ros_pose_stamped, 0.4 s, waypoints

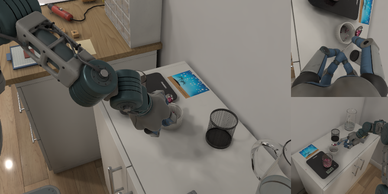R 614 -137 95, 49 24 -84, 73 -64 24, 0, tips 0 -9 156, 62 0 162, 0 10 157, 8 0 142. Camera 344 -627 709, 30 67 -68, 92 -40 1
pose: {position: {x: 0.6142, y: -0.1366, z: 0.0946}, orientation: {x: -0.860, y: -0.425, z: -0.283, w: 0.001}}
gripper: {position: 0.0000}
thumb: {thumb_x: 0.0000, thumb_y: -0.0086, thumb_z: 0.1562}
index: {index_x: 0.0617, index_y: 0.0000, index_z: 0.1623}
middle: {middle_x: 0.0000, middle_y: 0.0102, middle_z: 0.1570}
ring: {ring_x: 0.0082, ring_y: 0.0000, ring_z: 0.1416}

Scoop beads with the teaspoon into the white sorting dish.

pose: {position: {x: 0.6175, y: -0.1449, z: 0.0733}, orientation: {x: -0.878, y: -0.443, z: -0.176, w: -0.043}}
gripper: {position: 0.0004}
thumb: {thumb_x: 0.0000, thumb_y: -0.0030, thumb_z: 0.1530}
index: {index_x: 0.0621, index_y: 0.0000, index_z: 0.1624}
middle: {middle_x: 0.0000, middle_y: 0.0062, middle_z: 0.1548}
ring: {ring_x: 0.0026, ring_y: 0.0000, ring_z: 0.1462}
